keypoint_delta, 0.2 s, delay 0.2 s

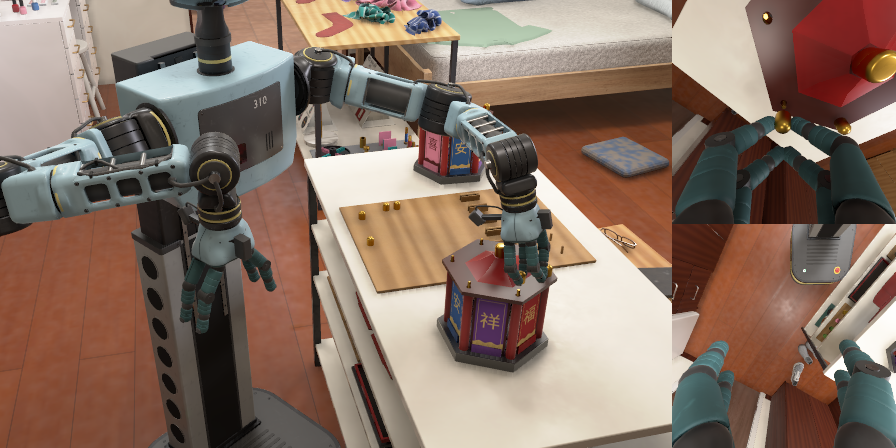R -167 665 902, 0 100 0, 68 0 74, 112, tips 19 -66 131, 19 66 131, -19 66 131, -19 -66 131. L 330 760 1092, 23 97 -12, 46 0 89, 12, tips 18 13 130, 19 -15 131, -19 -5 130, -19 5 130. Base. Camera 979, -1 51 86, 100 1 0

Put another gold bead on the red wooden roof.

R500500500 L501512502494500489504500510t500486494i500527486m500520487r500480487 B500500500
